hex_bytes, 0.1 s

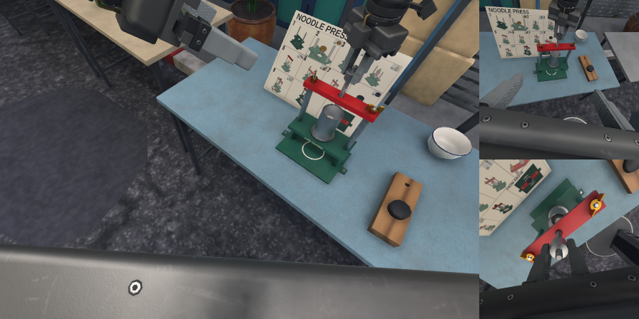R 263 337 441, 0 100 0, 35 0 -94, 27. L -20 157 285, 69 64 34, 45 -2 -89, 110. Base. Camera 669, 0 85 52, 100 0 0

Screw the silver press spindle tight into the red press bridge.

7FF7FD8077FF7FDAD9FFF7FE7FD7FE800800800000800800800
